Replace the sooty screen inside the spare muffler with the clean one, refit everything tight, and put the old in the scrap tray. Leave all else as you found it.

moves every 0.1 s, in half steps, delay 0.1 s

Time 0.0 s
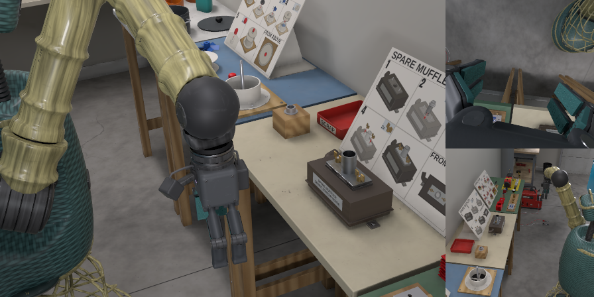C530 R489644429500600501477499597112e434553530

hold
R500496500
R500488500e500490500
R499478501e500476500
R499468501e500464500
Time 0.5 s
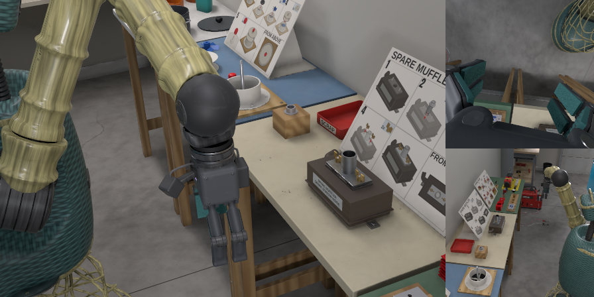C530 R489642429500600501477499597112e434552530

R499458501e500460500
R500450500e497458500
R500448500e496458501
R500452500e497458500
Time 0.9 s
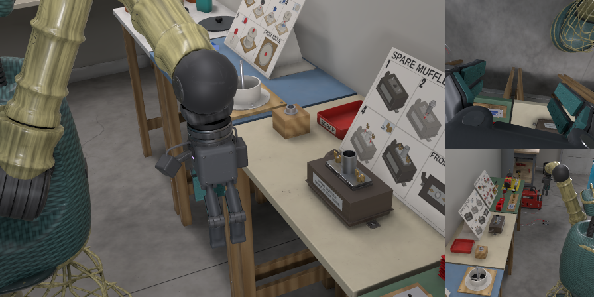C530 R489633429500600501477499597112e434544530

R500458500e500458500
R500460500e500458500
R499460501e500460500
R499458501e500460500
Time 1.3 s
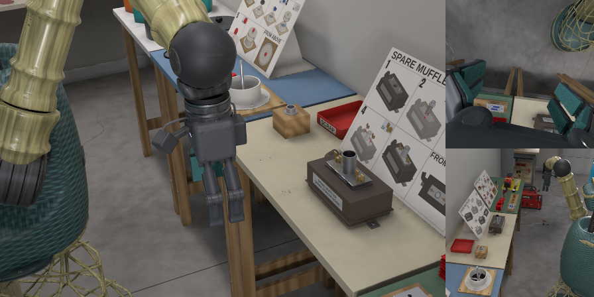C530 R489624429500600501477499597112e433535530

R499460501e500460500
R500458500e500460500
R500460500e500460500
R500462500e501460499
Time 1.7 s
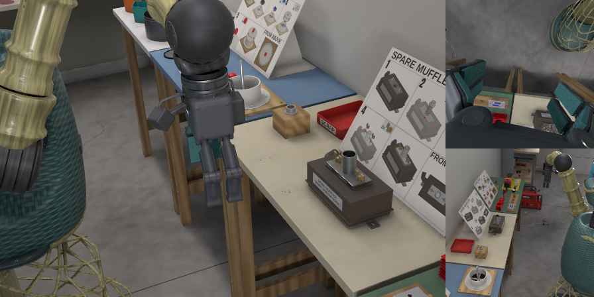C530 R489615429500600501477499597112e433526530

R499462501e500460500
R499458501e500460500
R499458501e500460500
R501460501e500460500
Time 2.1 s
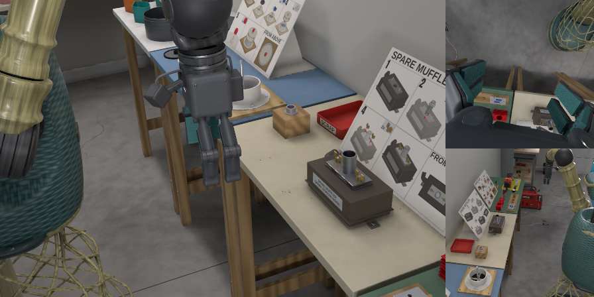C530 R489606429500600501477499597112e433518530

R501460501e500460500
R500460500e500460500
R499460501e500460500
R499462501e503460500
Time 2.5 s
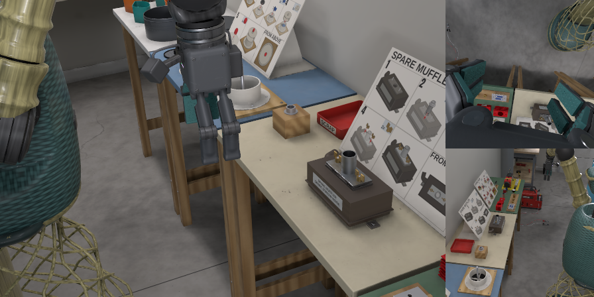C530 R489598429500600501477499597112e433509530

R500466500e504460499
R500476500e504466499
R500488500e503482500
hold
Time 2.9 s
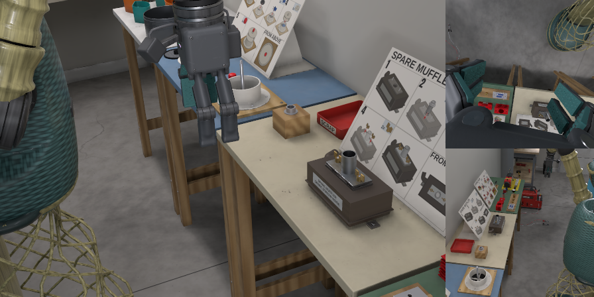C530 R489592429500600501477499597112e434501530

hold
hold
R499498501
hold
B505500505
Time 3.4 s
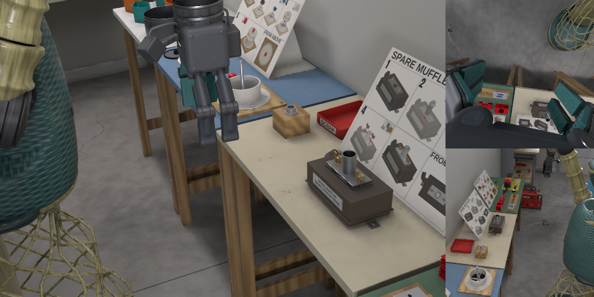C530 R489592429500600501477499597112e434500530

B519500518
B533501533
R516502509 B541502542
B541502540
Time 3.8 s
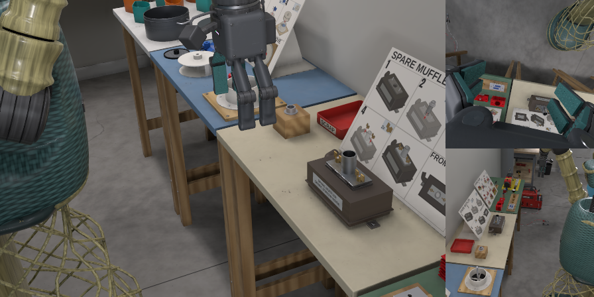C530 R506592441500600501470499595112e442500536

B531501528
R488496495 B515500513
R484496491
hold
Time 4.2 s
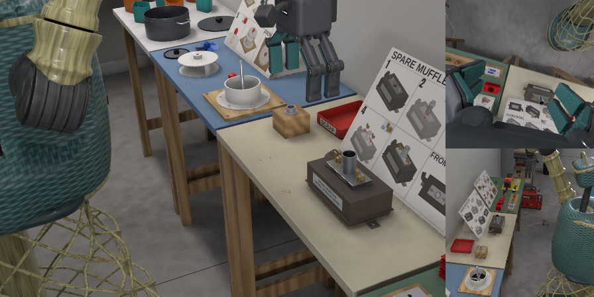C530 R524592455499600500463500593112e455501548

hold
hold
hold
hold
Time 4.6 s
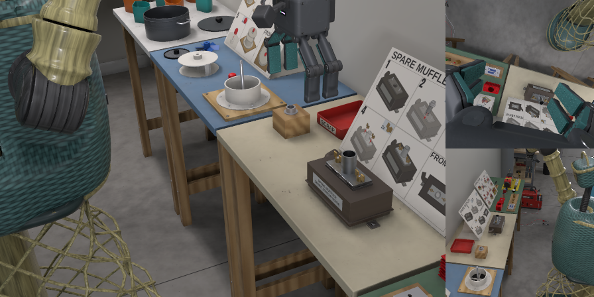C530 R524592455500600500463499593112e455500548

hold
R501502501
R503506503500502503500
R500508500500504503500e503500495
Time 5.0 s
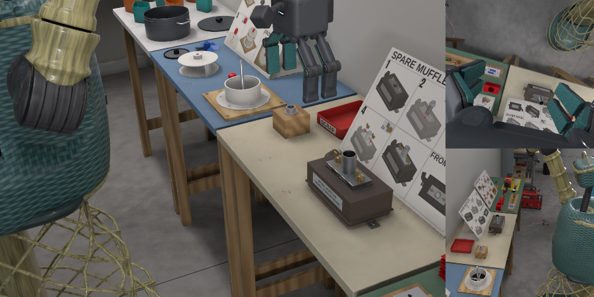C530 R524592455500600501464499593112e455500548

R500512500500506503500e502498487
R500518500500508506500e506498486
R503524503500510508500e511498485
R504528504500512508500e512498481
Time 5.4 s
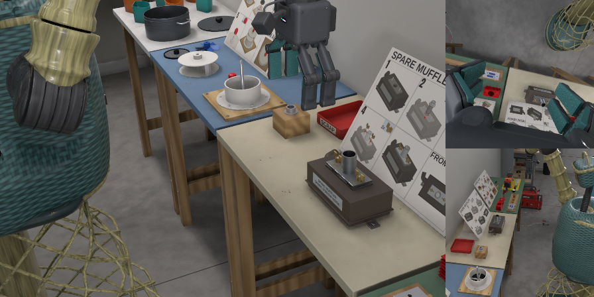C530 R524595455496600501468498595112e456500546

R503532503499512511500e513500478
R501534501499514511500e514500474
R503538503497516511500e514500471
R504542504497518511500e517498468
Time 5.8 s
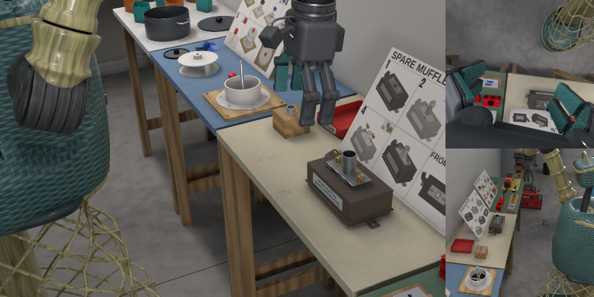C530 R524602455488599501478497598112e459500541

R505544506496518514500e520500466
R504546507496520514500e521502463
R505550509494520514500e519502461
R505552509492520512500e519502459
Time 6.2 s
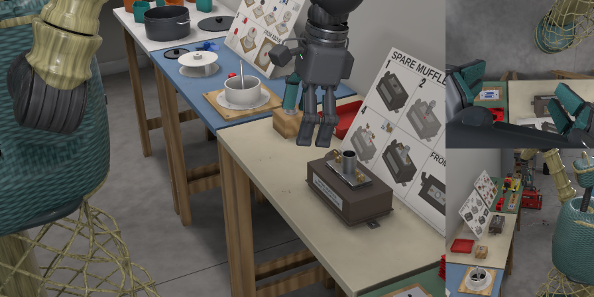C530 R526613457478597500493498600112e463500534

R508552512489520512500e519502456
R508552515489520512500e521504452
R509552516489522512500e521506452
R510554518490522509500e523506450
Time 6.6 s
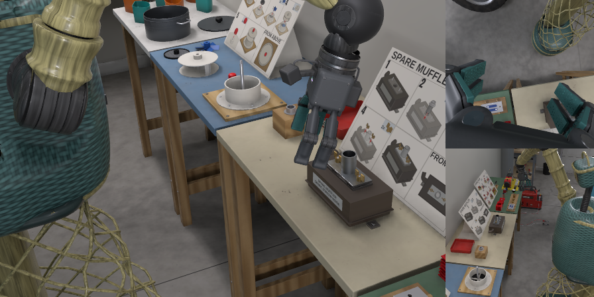C530 R527624459468595497508506599112e468501525

R512554519487520506500e521508449
R512552522486520505500e520508447
R514550525486520505500e520510444
R517550528486520502500e522512443
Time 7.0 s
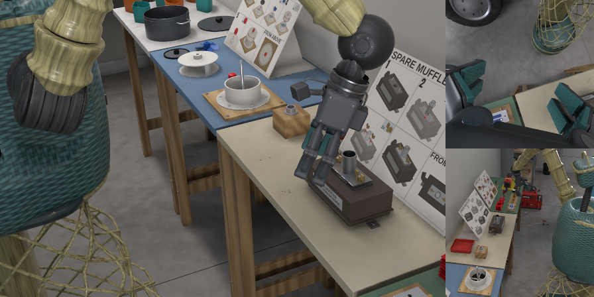C530 R530636463462592493523517596112e473503514

R518550529486520499500e519512443
R518546532487520498500e519514443
R521542535488520495500e517516441
R523540538486520494500e516516443
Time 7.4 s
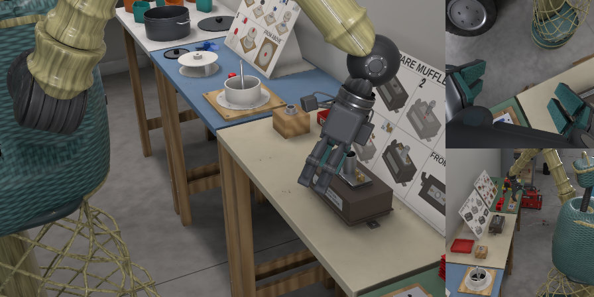C530 R534646470460591489537527589112e477506503

R525538540488520492500e516518443
R527536543491520490500e514518444
R529532544491520487500e512518444
R527526545492520485500e512518444
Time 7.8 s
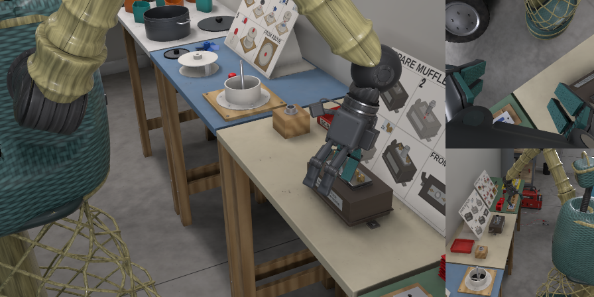C530 R540654478463592486551533580112e481510491

R529522547494520484500e510520445
R530518548497520484500e509522447
R529516547497520484500e507522448
R529510547498522483500e507522451
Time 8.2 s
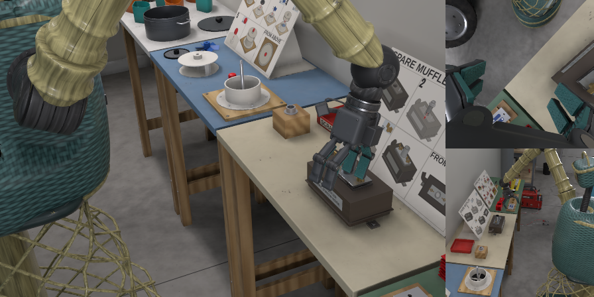C530 R546659488471595486566530569112e484514480

R529508547501522483500e507520454
R527504545501520483500e505522455
R526500544502520485500e505522455
R527498543504520486500e504520459
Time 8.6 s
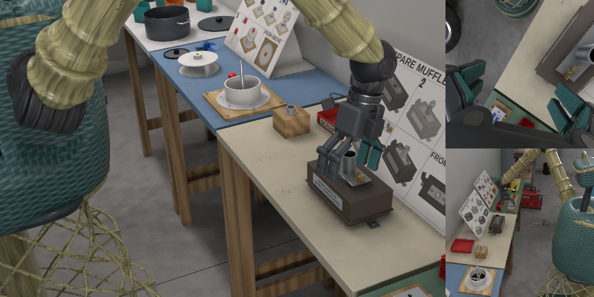C530 R553661498481597489579522557112e486519471

R526496541505518485500e505520463
R523494538504518486500e502518466
R521490535505518488500e500516467
R518492532506516489500e500516470
